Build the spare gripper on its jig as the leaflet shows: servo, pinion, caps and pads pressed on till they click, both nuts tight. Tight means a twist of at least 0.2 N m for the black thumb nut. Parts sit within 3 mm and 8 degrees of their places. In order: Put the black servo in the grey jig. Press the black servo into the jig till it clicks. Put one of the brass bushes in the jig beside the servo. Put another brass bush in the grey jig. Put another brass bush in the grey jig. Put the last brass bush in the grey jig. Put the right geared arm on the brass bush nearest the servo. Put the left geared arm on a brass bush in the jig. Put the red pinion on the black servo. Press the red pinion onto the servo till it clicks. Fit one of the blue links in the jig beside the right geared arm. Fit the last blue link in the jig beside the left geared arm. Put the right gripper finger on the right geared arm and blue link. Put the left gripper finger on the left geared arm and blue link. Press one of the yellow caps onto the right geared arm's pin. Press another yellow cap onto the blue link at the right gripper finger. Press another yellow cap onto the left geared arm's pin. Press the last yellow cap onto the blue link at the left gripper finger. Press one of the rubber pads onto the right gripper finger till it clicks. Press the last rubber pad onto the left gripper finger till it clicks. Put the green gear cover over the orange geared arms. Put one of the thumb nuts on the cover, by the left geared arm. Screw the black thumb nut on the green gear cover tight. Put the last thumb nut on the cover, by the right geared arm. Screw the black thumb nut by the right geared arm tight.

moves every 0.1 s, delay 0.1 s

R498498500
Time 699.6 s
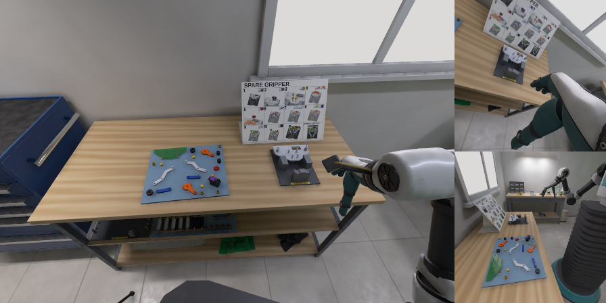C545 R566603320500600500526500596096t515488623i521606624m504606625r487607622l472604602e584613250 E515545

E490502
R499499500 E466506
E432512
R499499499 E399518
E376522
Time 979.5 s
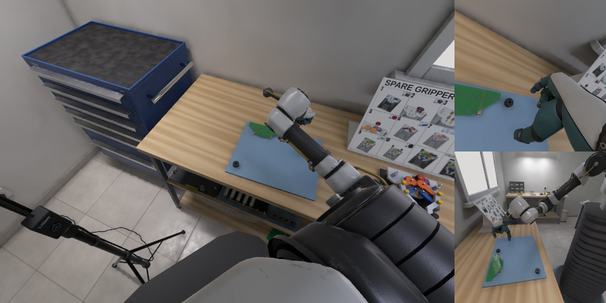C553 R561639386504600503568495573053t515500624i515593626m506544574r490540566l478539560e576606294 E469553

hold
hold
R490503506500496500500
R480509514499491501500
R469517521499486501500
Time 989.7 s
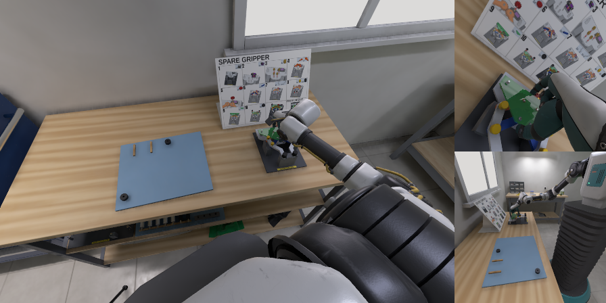C553 R549651389504600501481500598044t515507624i515588625m506545563r490543556l478541551e585600291 E469553

R499479500i500502500m500499503r500499502l500499501
R499475500m500500506r500497503l501497503
R499476499m500500506r500499505l501498505
R499484499m500500506r500499503
R499492499m500499505r500500502l500500502
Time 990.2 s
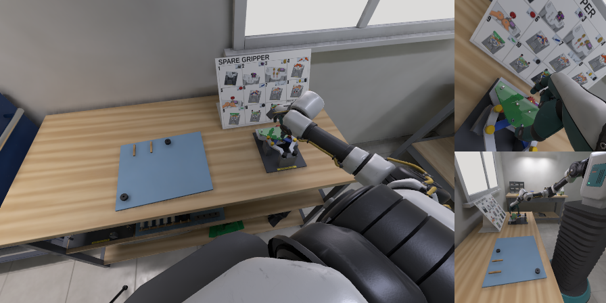C553 R548643389504600501481500598048t515504624i514590625m506544568r490541559l479539554e590592293 E469553

Rm500499504r500500502l500500502
Rr500500502
Rr500500502
Rt500499500i501501500m500500501
Rt500496500i503505500m499501512
Rt500491500i505509500m498510532r500500501l500500501
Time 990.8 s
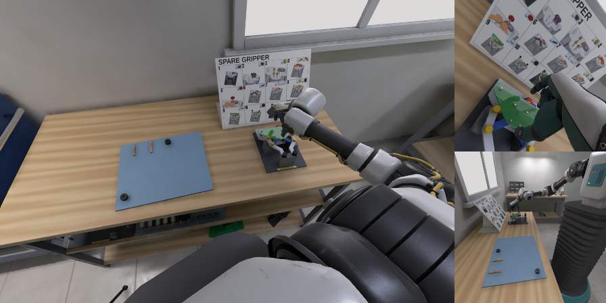C553 R548641389504600501481500598049t515503624i515591625m506543575r490541563l478539557e591590294 E469553

Rt500487499i506509500m499538547r500500502
Rt500488499i506510499m501559537l501500502
Rm502544517r500500502
Ri502504499m501526501
Rm500511499
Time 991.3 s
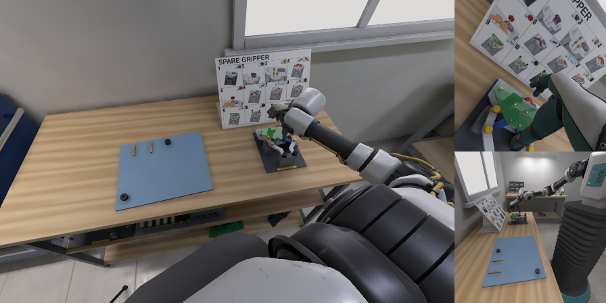C553 R548641389504600501481500598096t515488623i523605624m506597626r490541566l479539560e591590294 E469553

hold
hold
R486498500500498500500t500516501i500489501m500488500
R471497500500495500500t500517501i500488501
R455497499500492500500t500515501i500487500m500488500
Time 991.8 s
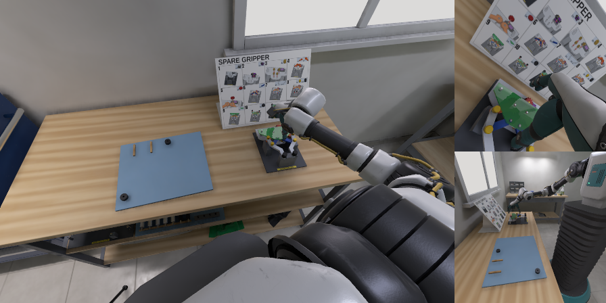C553 R547641389504600501480500598096t515491624i523603625m506603625r490541566l479539560e589592294 E469553

R446497499500491500500t500513500i500489500m500488500
R442499499500490501500t500514500i500488500m500488500
R442501499500490501500t500513500i500488500m500488500
R443503498500489500500t500510500i500488500m500488500
R443504498500490500500t500502500i500495500m500493500
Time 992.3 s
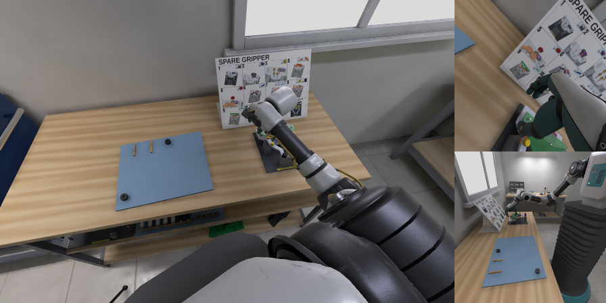C553 R519641389502600501464500593047t515518624i523580625m506580625r490541566l479539560e556615296 E469553

R443505498500490500500t500502500i500495500m500495500
R443505499500490501500i500498500m500499500
R443506498500490501500t501507499i500495499m500497499r500500498l500500499
R443507498500490501500t500502500i500498500m500498500r500499500l500500499
R444507498500490500500t500507498i500496499m500495499r500500498l500500498
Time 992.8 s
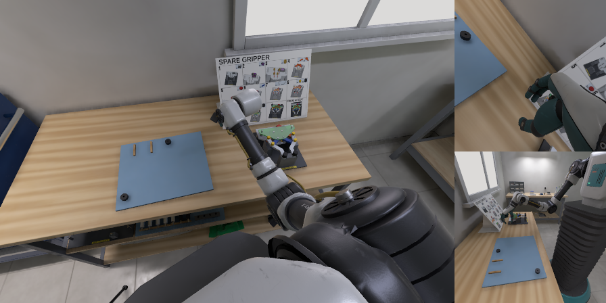C553 R493644389501600501449500586036t515522624i523573625m506573625r490541566l479539560e532620297 E469553

R444507499500490500500t500498500i500501500m500500501r500500501l500500501
R443508498501490501500l500500501
R444509498501490501500
R445510498500490501500
R444509498500490501500
